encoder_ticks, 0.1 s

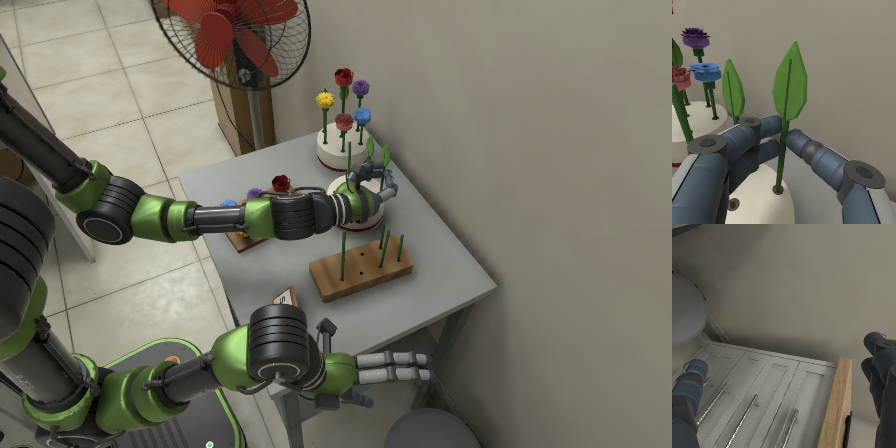R joints 29 -12 139 0 -106 0, 447 -423 891, 76 -42 -49, 43 -24 87, 126, tips 0 -75 146, 12 74 147, -12 74 147. L joints -39 19 83 -53 -31 149, 696 -64 914, 89 43 -17, 43 -90 0, 2, tips 0 10 145, 12 -9 147, -12 -9 147. Torso joints 523. Base. Camera 213 -594 1606, 36 52 -77, 83 -55 2
2377,1913,3624,2050,841,2049,126,0,-75,146,12,74,147,-12,74,147,1600,2259,2993,1442,1694,3738,2,0,10,145,12,-9,147,-12,-9,147,523,0,0,2048

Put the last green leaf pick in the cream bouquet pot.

2377,1913,3624,2050,841,2049,126,0,-75,146,12,74,147,-12,74,147,1601,2256,2967,1404,1712,3783,0,0,3,142,12,-3,144,-12,-4,144,523,0,0,2048
